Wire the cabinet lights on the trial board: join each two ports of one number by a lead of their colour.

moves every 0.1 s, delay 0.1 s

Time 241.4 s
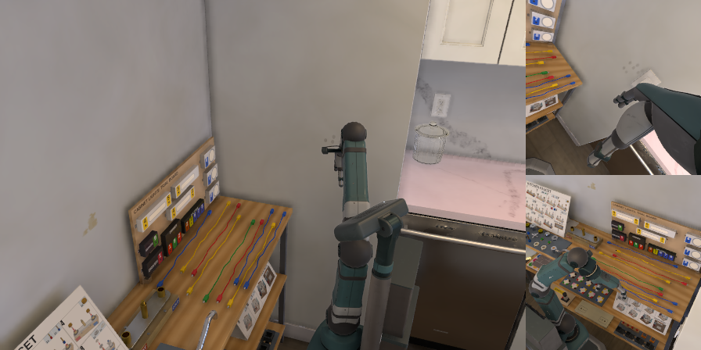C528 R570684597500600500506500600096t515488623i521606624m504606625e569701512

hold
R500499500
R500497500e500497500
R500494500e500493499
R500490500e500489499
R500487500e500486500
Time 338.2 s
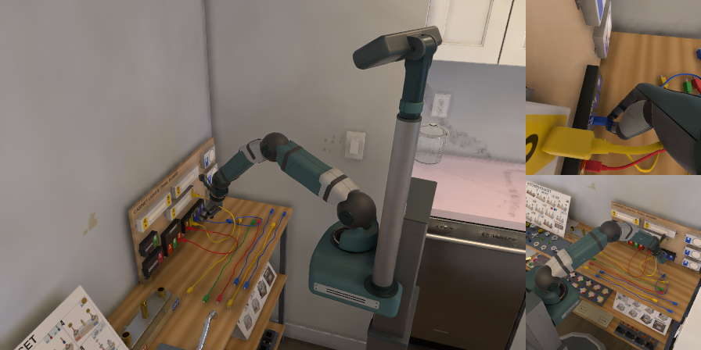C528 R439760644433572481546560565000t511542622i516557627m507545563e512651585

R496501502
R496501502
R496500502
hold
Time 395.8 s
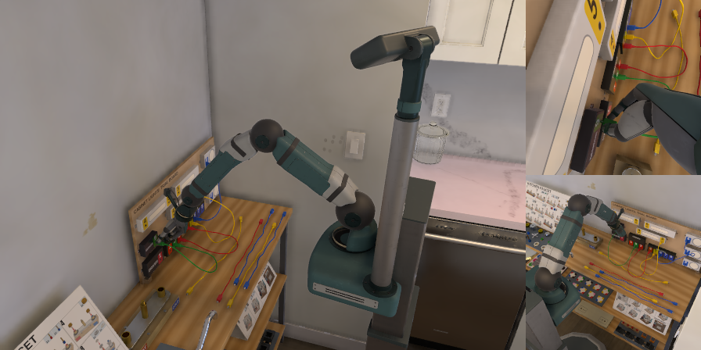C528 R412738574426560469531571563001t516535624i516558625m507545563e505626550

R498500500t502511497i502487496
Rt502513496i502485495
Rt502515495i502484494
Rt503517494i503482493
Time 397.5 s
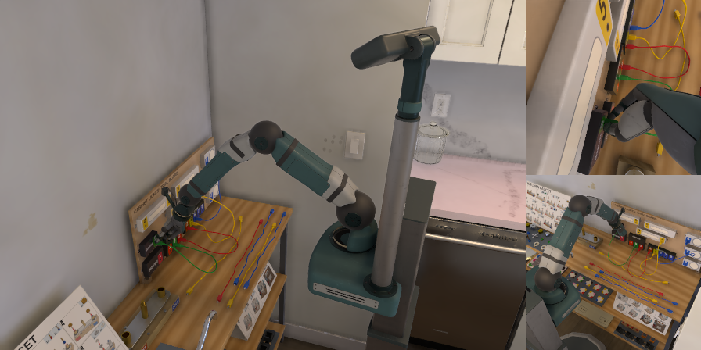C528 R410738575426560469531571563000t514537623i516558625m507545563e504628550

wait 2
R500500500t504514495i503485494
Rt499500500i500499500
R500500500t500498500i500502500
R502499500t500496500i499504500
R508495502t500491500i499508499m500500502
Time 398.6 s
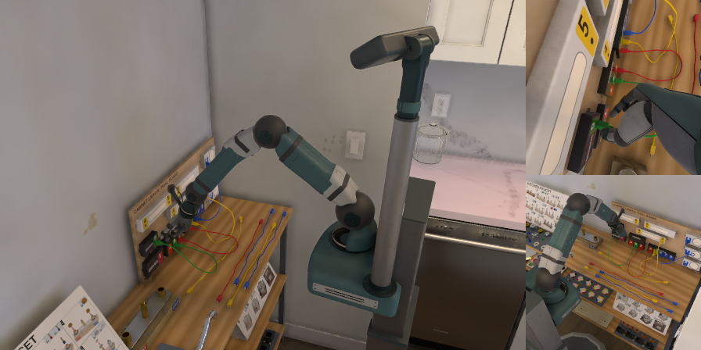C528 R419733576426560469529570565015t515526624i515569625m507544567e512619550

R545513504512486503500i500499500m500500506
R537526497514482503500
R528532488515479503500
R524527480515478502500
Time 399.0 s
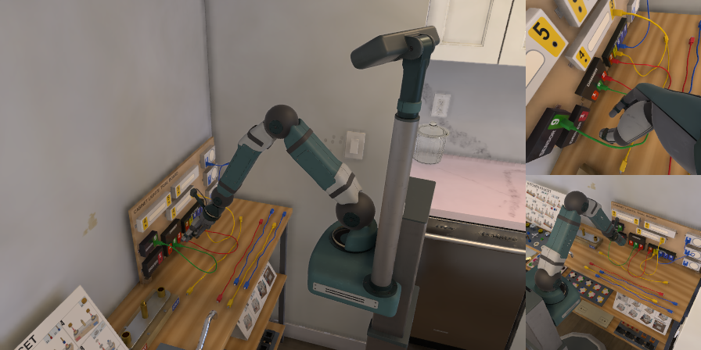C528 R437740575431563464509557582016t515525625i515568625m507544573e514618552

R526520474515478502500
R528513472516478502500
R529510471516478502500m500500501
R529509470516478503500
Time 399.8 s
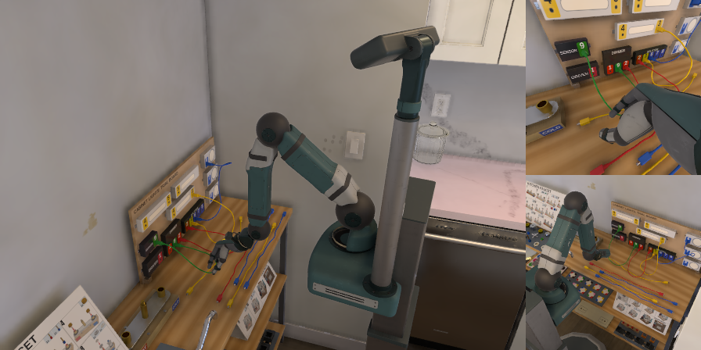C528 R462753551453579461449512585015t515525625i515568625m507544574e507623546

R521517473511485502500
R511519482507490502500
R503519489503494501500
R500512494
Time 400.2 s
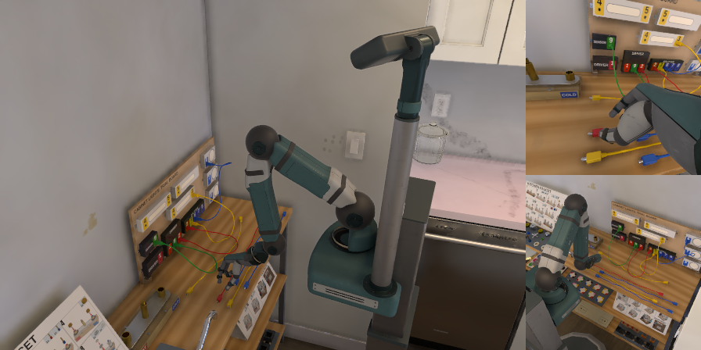C528 R469761542459584464433500575015t515525625i515568625m507544574e499632544

hold
R500500500500500500500
hold
hold
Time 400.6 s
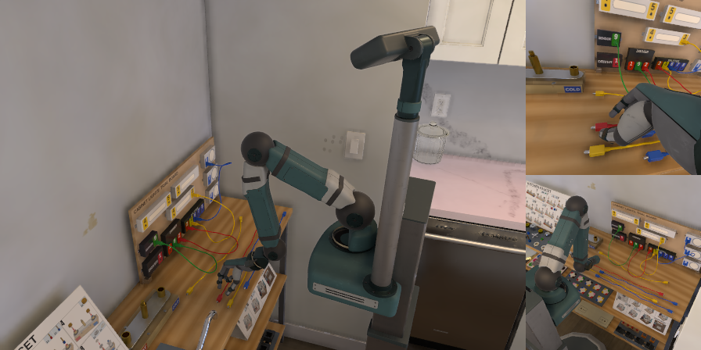C528 R469763541459584464432499574015t515525625i515568625m507544574e498634543

hold
hold
R496505498500499500500
R492511496
R492514496500499500500
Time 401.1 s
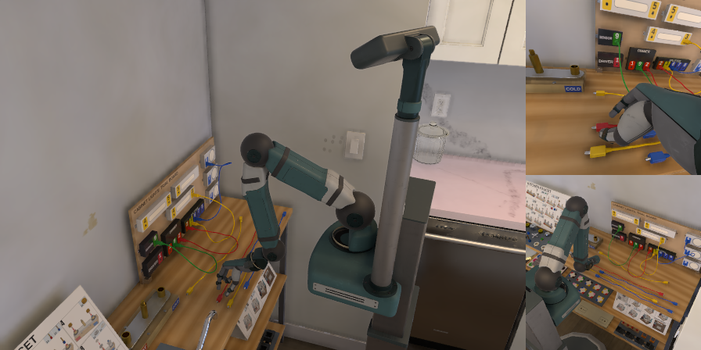C528 R468765540460584463432499573015t515525625i515568625m507544574e497636543

R495513498500499500500
R498510499
R499508500
hold
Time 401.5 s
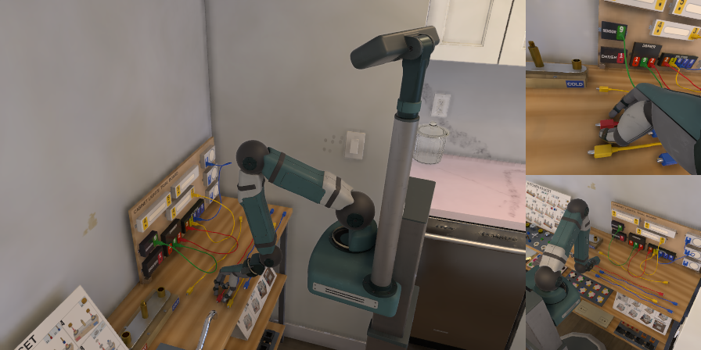C528 R466769539460584463431499572015t515525625i515568625m507544574e495640543

R500502500
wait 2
Rt499505500i500495500
hold
Rt499505500i500495500
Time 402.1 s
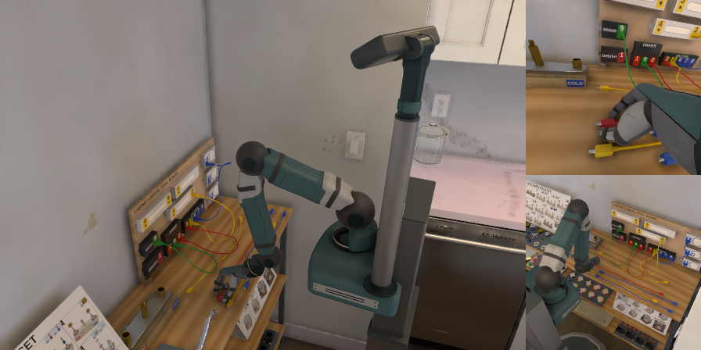C528 R466770539460584462431500572013t516527625i515565625m507544574e494641543

Rt498506500i500495500
Rt498506499i500495500
Rt498507499i500495500
Rt498507499i501494500
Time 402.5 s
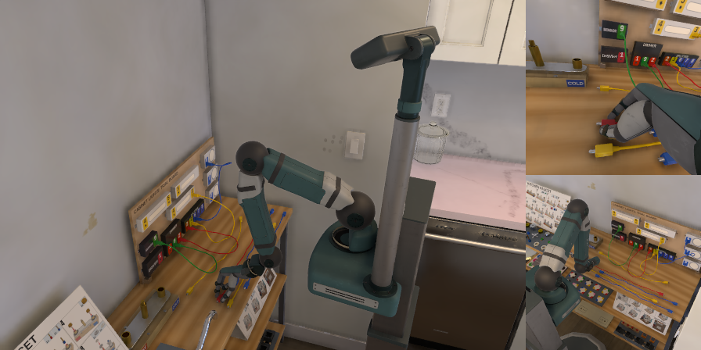C528 R466770539460584462431499572005t517532625i516559626m507544574e494641543

Rt499504499i501496499
Rt500511496i502490496m500500497
Rt500517494i503484493
Rt500519493i503484493m500500497
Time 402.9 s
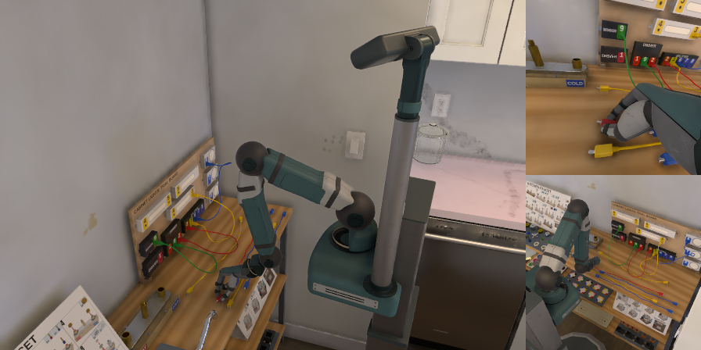C528 R466770539460584463431499572002t517533624i516557625m507544573e494641543

Ri503483493m500500497
R500499501m500500497
R500491501m500500497
R500481502499501500500t500515495i500486494m500500497
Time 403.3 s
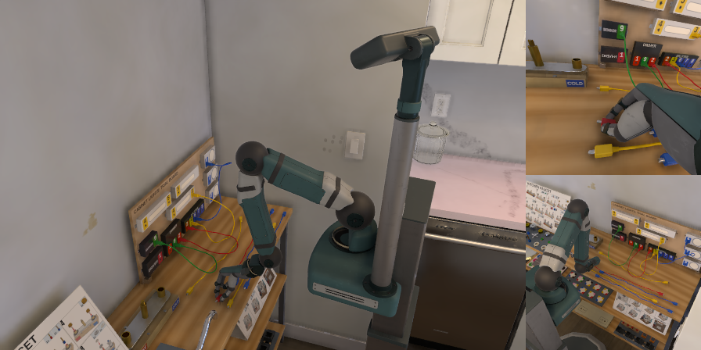C528 R466768539460584463431499572001t517534624i519557625m507544568e495639543

R499473509496506499500t501510497i499491497m500500497
R497470518493511498500t501508498i499493498m500500497
R494473528489516497500m500500497
R491478534486520496500
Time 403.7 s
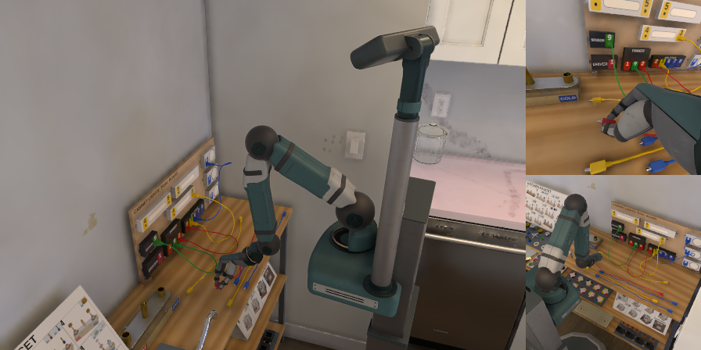C528 R464757546456581461443509582002t517534624i516558626m507544565e504625545

R489484536485522496500t500508498m500501498
R488488537485523496500t500510497i501490496
R486492537485523496500t500512497i502488496
R483495536485523497500t500514496i502487495
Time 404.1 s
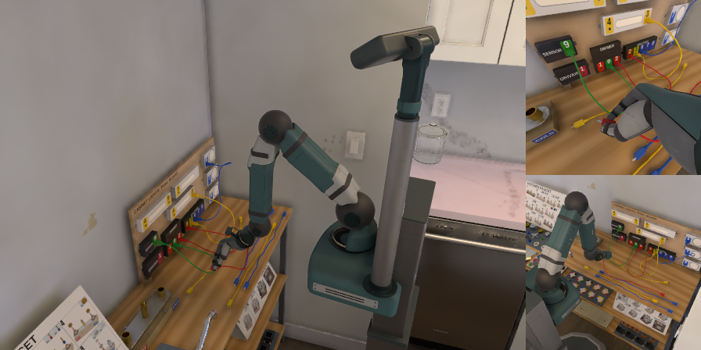C528 R459751561446574459474532591002t517534624i516557625m507545563e512618551

R479498534485522497500t501515495i503486495
R474501530485522496500t501517494i503484494
R467507523485521496500i503483493
R461512514485519496500
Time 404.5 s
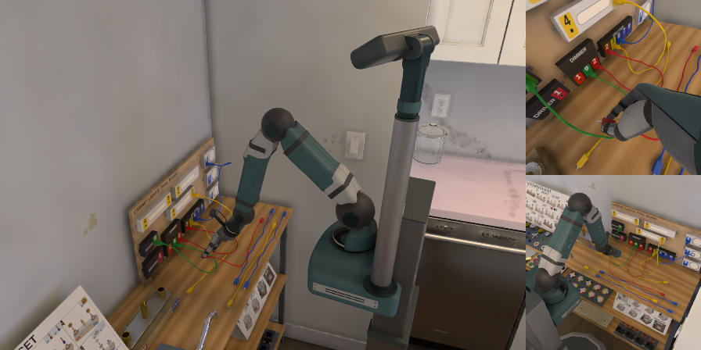C528 R449751572438568462502550586001t517535624i517557625m507545563e513619554

R455516504486518495500
R453517497487516495500
R456515498490513496500
R461511501494509498500
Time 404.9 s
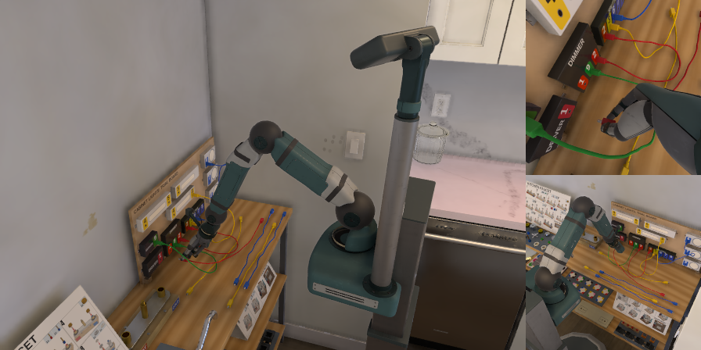C528 R430758574432565465526566571001t517535624i517557625m507545563e504629554

R471506504497505499500
R481503505
R490501503t501514495i502485494
Rt501509497i501491497
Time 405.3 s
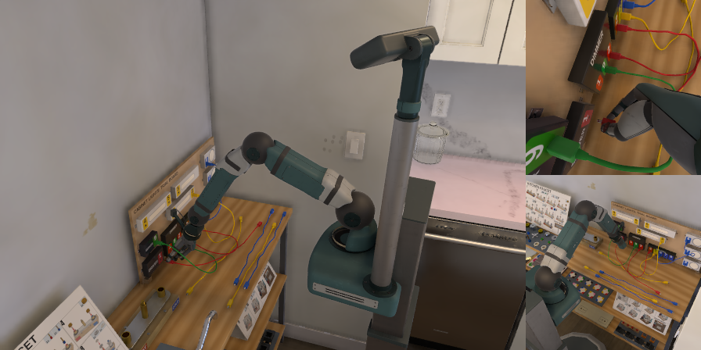C528 R418760576431564466532568566001t517535624i516557625m507545563e498638554

Rt501507498i501492498
hold
Rt500508498i501492497
hold
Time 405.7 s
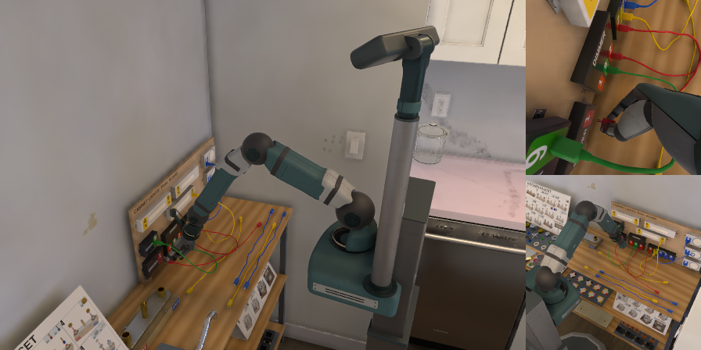C528 R418760576431564466531568566002t518534625i516557626m507545563e498638554

hold
hold
R497500502
R493501504
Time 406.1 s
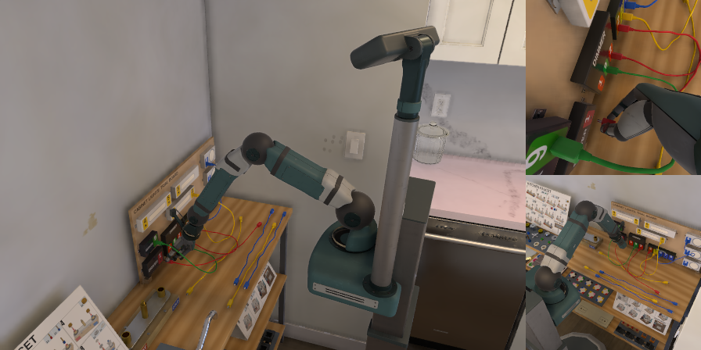C528 R418760576431564466531568566002t517534625i516557625m507545563e498638554

R493501504
R495500503
R496499502
R496500501
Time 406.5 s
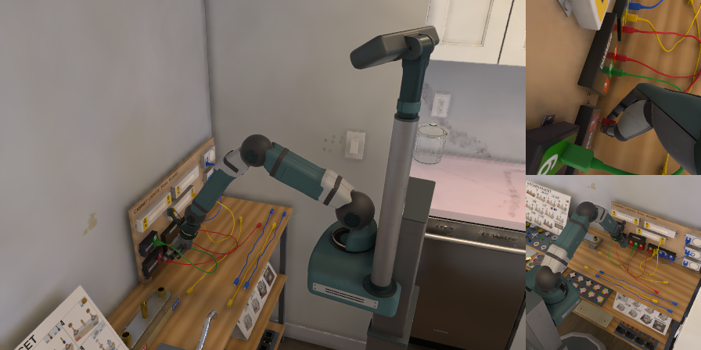C528 R415760578431564466532568566002t517534625i516557625m507545563e498640554

R496500501
R496500501
R496499501t501509497
R496499500t502511496i502490496
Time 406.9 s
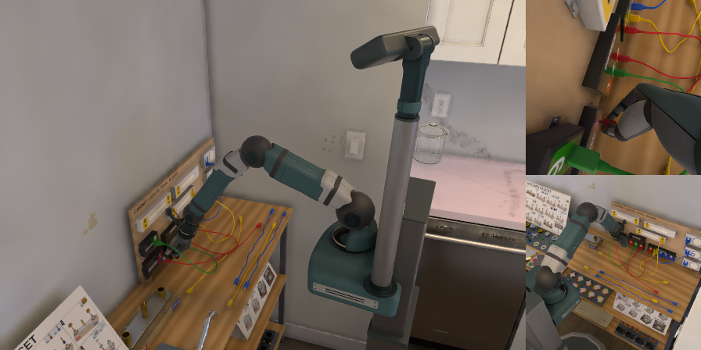C528 R414760578431564466532568566002t516534625i516558625m507545563e497641555

Rt503512496i502488496
R498500500t503513496i503485495
Rt503515495i503484494
Rt503517494i503482493
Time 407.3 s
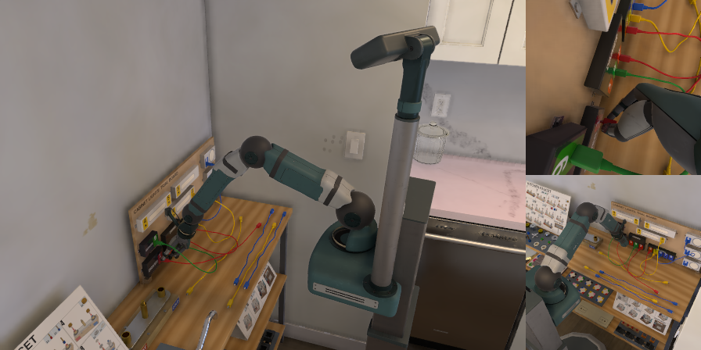C528 R413760578431564466532568566001t516535624i517558625m507545563e497641555

hold
hold
R497500500t504524490i504475488
R495500500t505526488i505472486
R492499500t505527488
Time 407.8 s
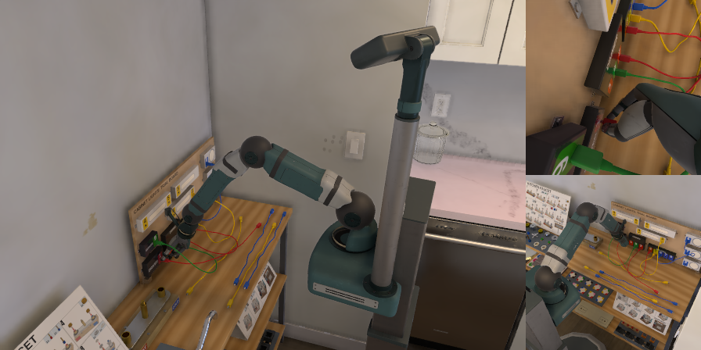C528 R413760578431564466532568566001t516536624i516557625m507545563e497642555

R490498500
R489499501
R489499502t505526489
hold
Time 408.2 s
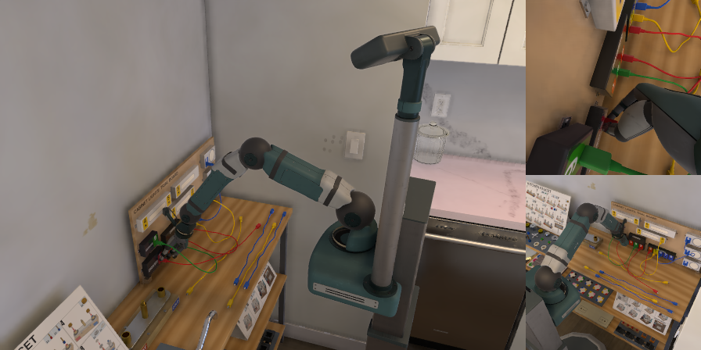C528 R411760578432565466532568566000t515537623i516558625m507545563e496643554

hold
R496500501t505526489
R499501501
hold
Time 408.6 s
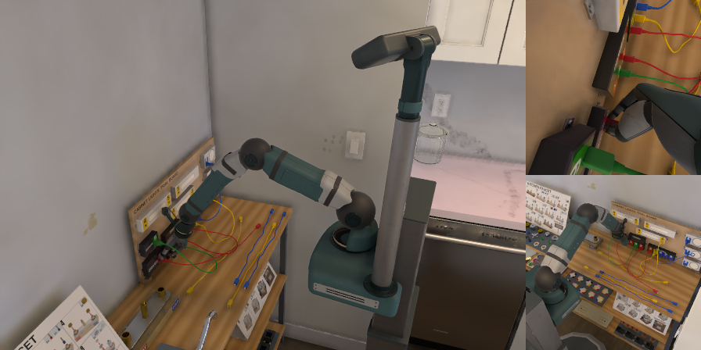C528 R411760578432565466532568566000t513537623i516558625m507545563e496643555

hold
hold
R499500500t503514495i503485494
R500500500t500500499i500499500
Rt500498500i500502500
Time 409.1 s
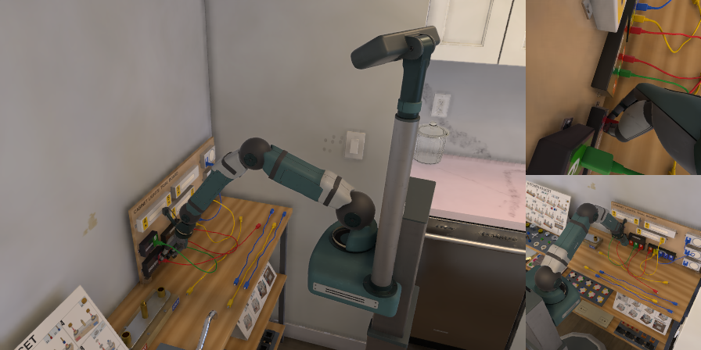C528 R411760578431564466532568566000t514536623i516559626m507545563e496643555

R501498501t500496500i499504500
R507495502t500491500i499509499m500500502
R514491505t501491501m500500504
R523487510502499500500t502494501i500505500m500500505
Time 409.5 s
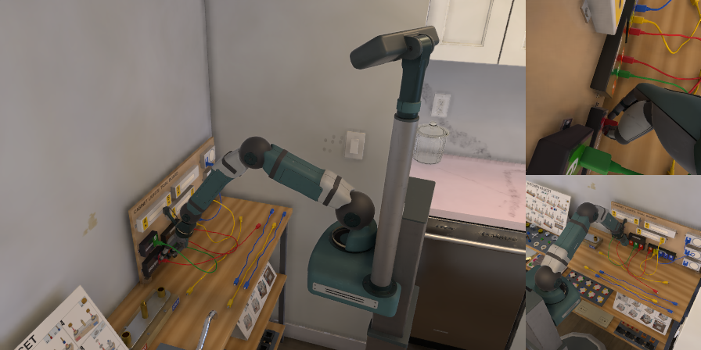C528 R413759579431564467532568566011t513529623i515565625m507545564e498640555

R530486516504495500500t501498501m500497506
R535487523508489500500m499499506
R538490527512484500500i500499500m499500505
R537492529514481500500m500500502
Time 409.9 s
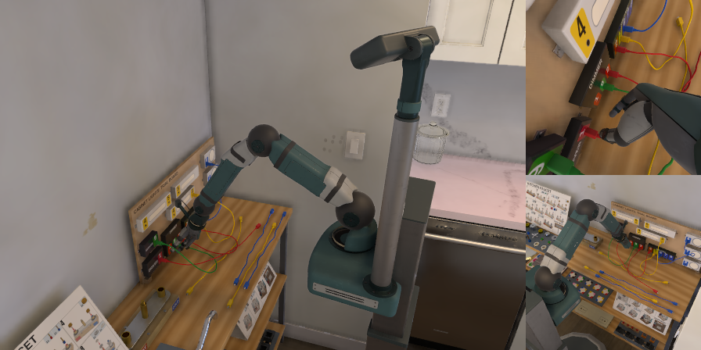C528 R425754585434567466526563573015t515526624i515569625m507543570e504632558

R535493529515480499500m500500502
R532495528516480498500
R531496527516480497500
R529496525517480496500
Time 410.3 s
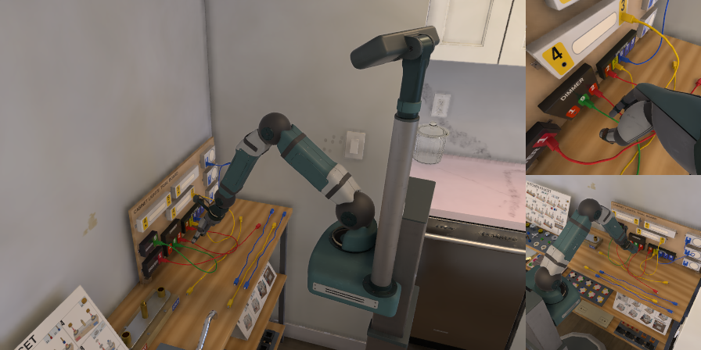C528 R442751598447577464500542591015t515526625i515568625m506543574e514625565

R528497524517480495500
R527497524517480494500
R526497524518480494500
R526498523518480493500
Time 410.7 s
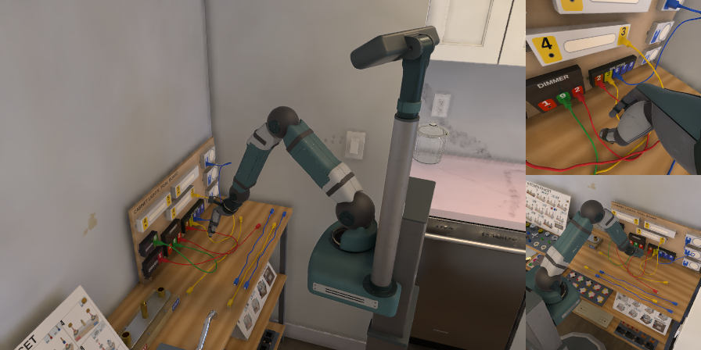C528 R453750607462588471477522595015t515526625i515568625m506543574e518623568

R525498523518481492500
R525498523518482492500
R525499522518482491500
R525500521518482490500
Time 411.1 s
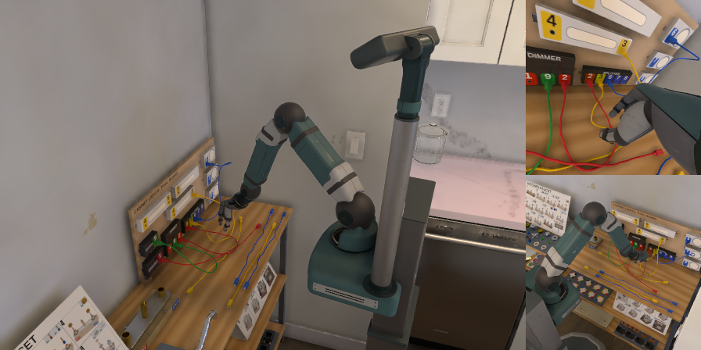C528 R467749618481598490449499586015t515526625i515568625m506543574e524620573

R525500522518483490500
R526501523518484489500
R528502523518484488500
R529504524518485487500
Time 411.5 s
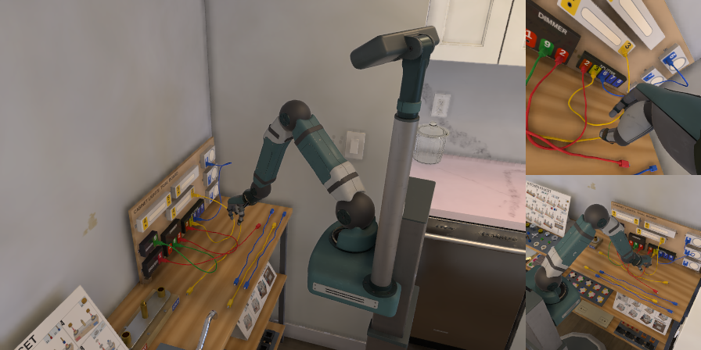C528 R477749627495599511430489571015t515526625i515568625m506543574e528620576

R529507525518485487500
R529511526518486486500
R529514526517488486500
R526518524514490488500
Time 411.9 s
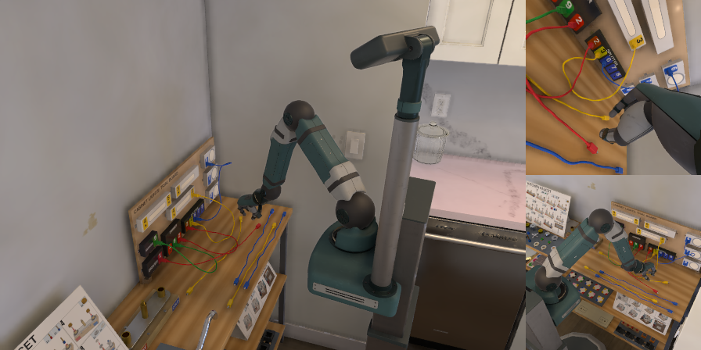C528 R490752638509593537414489550015t515526625i515568625m506543574e531623582

R521521520512492490500
R513521514508495493500
R507518508504498496500
R503511503
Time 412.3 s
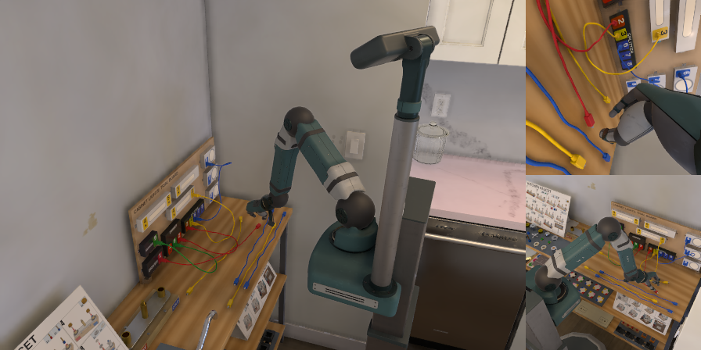C528 R499760647518583553408495538015t515526625i515568625m506543574e531631589

hold
R500500500500500500500
hold
hold
R497505496500499500500t501504499i500497499
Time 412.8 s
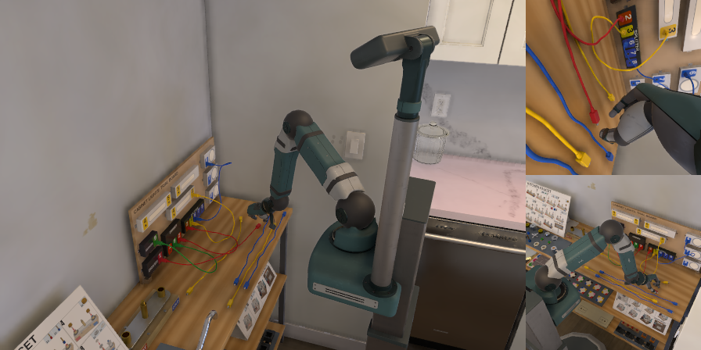C528 R500763648518582554407496537015t515526625i515568625m506543574e531634591

R495511493500498500500t501510498i501491498m500500498
R495514493t500505499i500496499m500501500
R496513495500499500500t501510498i501491498m500500498
R498511497t500499500i500501500m500500501
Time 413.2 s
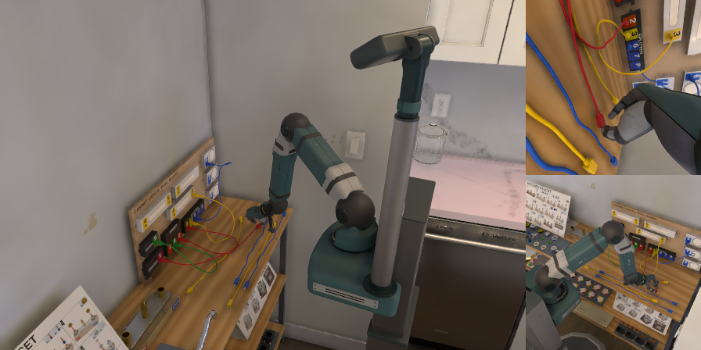C528 R498767646517582555407496536005t515532623i516562624m506543573e529637592

R500508498t500494501i499504501m500500502
R500505499t500492502i499506502
Ri499503501
Rt501494502
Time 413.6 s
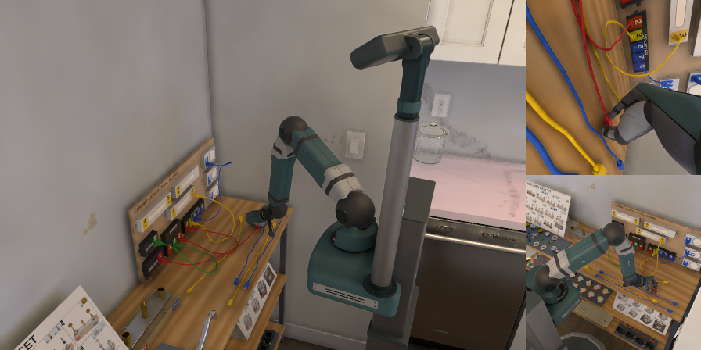C528 R497770645517582555406496535008t514531623i515566625m506544574e528640593

Rt501494501
Rt501502501i500496500
Rt501504500
Ri501495500
Rt502505500i501495500
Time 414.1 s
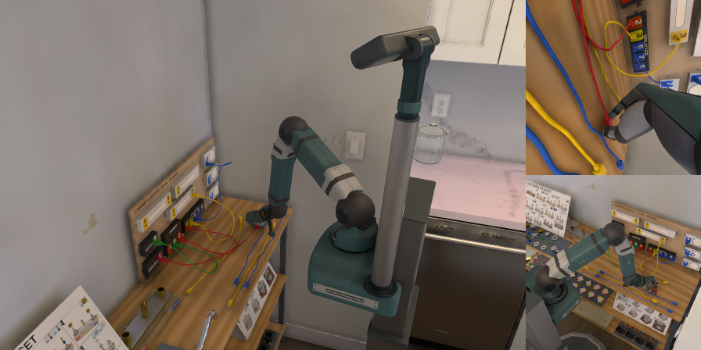C528 R498770645517582555406496535006t513532624i515562625m506544574e528640593

Ri500495500
Rt502505500i501495500
Rt502504499i501496499
Rt503511496i502490496m500500497
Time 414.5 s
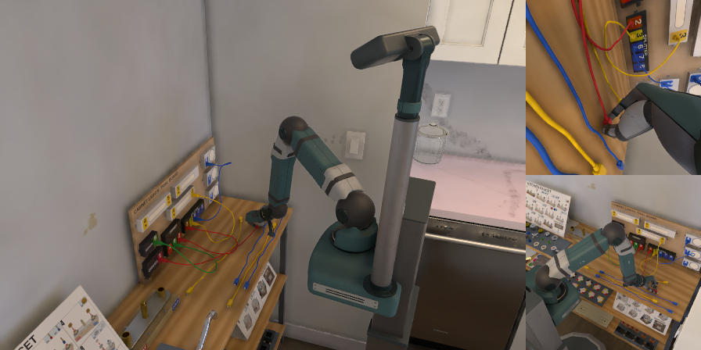C528 R498770645517582555406496535002t513534625i516560626m506544574e528640593

Rt503517494i503483493
Rt503517494i503482493m500500497
R501500499i503481493m500500497
R501492499i503482493m500500497
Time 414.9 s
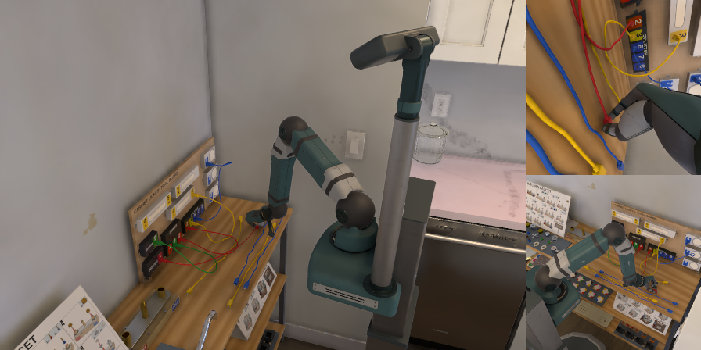C528 R498770645517582555406496535000t514536624i516558625m506544571e528640593

R499481498500499499500t503517494m500500497
R495472491501495497500t502512496i502488496m500500497
R489468481501491494500t502507498i501492498m500500497
R481473471502485491500m500500497
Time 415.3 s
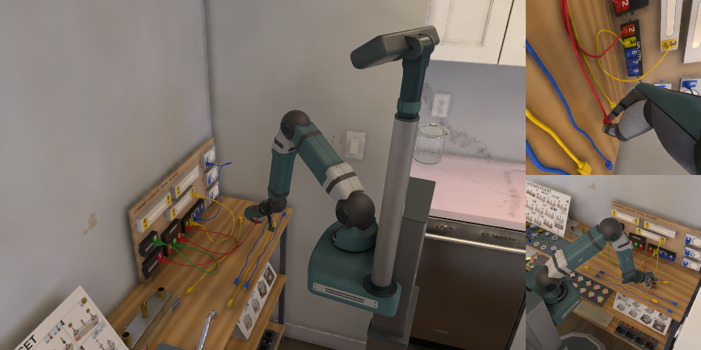C528 R496761642517581556405499530001t514536624i516558625m506544567e529633589

R475479464503481489500t502508498i502491497m500500497
R472485462503479488500i501492497m500500497
R471489463504478488500t501510497i501490496m500501498
R469492464504477488500t502512496i501489496
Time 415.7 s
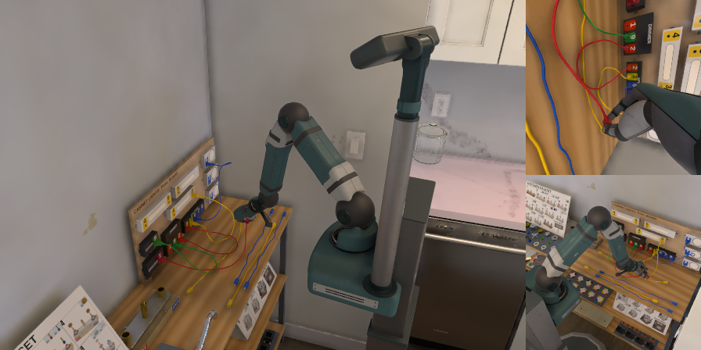C528 R485752628513576564401514503001t514535624i516558625m507544564e526623578

R469493466504477488500t502511497i502491497m500501499
R469495467505477488500t502512496i502489496
R468496467505477489500t502514495i502487495
R468498468505477489500t503516495i502486495
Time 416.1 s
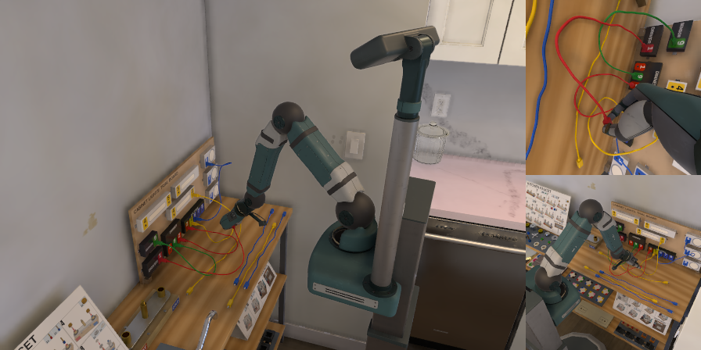C528 R469749613501569573412535468001t513535624i516558625m507545563e520619566

R467500469506477489500t503517494i503484494
R466503469506477490500t503518493i503483493
R466506469506477490500
R465510470506477490500
